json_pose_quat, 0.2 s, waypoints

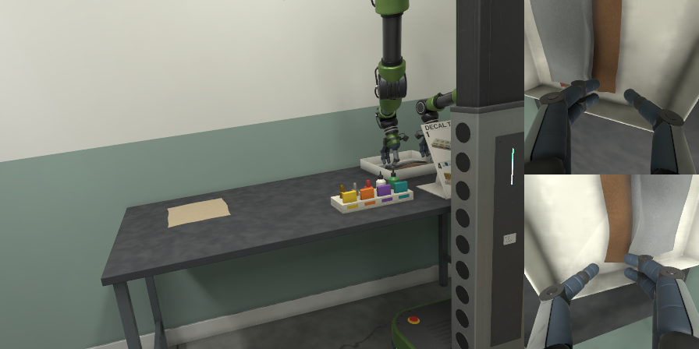R 475 -183 858, 27 0 -96, 96 -1 27, 35, tips 0 -27 145, 12 25 147, -12 25 147. L 478 22 858, 27 -1 -96, -96 1 -27, 34, tips 0 26 145, 12 -25 147, -12 -25 147. Base. Camera -1131 970 1331, 95 -20 -25, -23 -96 -12
{"right": {"position": [0.475, -0.183, 0.858], "rotation": [0.096, 0.706, 0.695, 0.097], "gripper": 0.035, "thumb": [0.000, -0.027, 0.145], "index": [0.012, 0.025, 0.147], "middle": [-0.012, 0.025, 0.147]}, "left": {"position": [0.478, 0.022, 0.858], "rotation": [0.093, -0.696, 0.705, -0.096], "gripper": 0.034, "thumb": [0.000, 0.026, 0.145], "index": [0.012, -0.025, 0.147], "middle": [-0.012, -0.025, 0.147]}, "base": [0.000, 0.000, 0.000]}

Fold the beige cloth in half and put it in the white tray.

{"right": {"position": [0.475, -0.183, 0.869], "rotation": [0.110, 0.704, 0.694, 0.108], "index": [0.012, 0.025, 0.146]}, "left": {"position": [0.476, 0.022, 0.870], "rotation": [0.104, -0.695, 0.703, -0.110], "gripper": 0.035, "thumb": [0.000, 0.027, 0.145]}}
